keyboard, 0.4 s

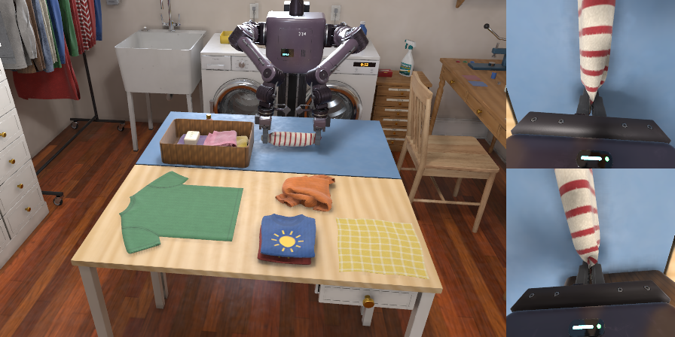R 56 825 1615, 0 100 -1, -9 -1 -100, 4. L 279 827 1604, 1 100 0, 9 0 100, 5. Base. Camera 870, 0 51 86, 100 0 0

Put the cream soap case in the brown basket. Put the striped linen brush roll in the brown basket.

R> r32 s7 k2 x1 L> a1 r32 s8 k1 x1
